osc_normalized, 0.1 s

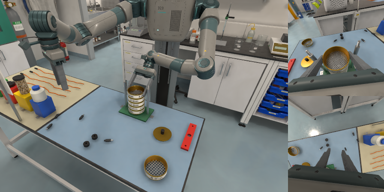R 729 -431 330, 0 0 -100, -62 -78 0, 48. L 472 -152 160, 76 -28 -59, -35 -94 0, 104. Base. Camera 1293 21 712, -81 -12 -57, -16 99 2

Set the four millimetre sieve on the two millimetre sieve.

[0.000, 0.000, 0.000, 0.000, 0.000, 0.000, 0.26, 0.000, 0.000, 0.000, 0.000, 0.000, 0.000, -0.47, 0.000, 0.000, 0.000]
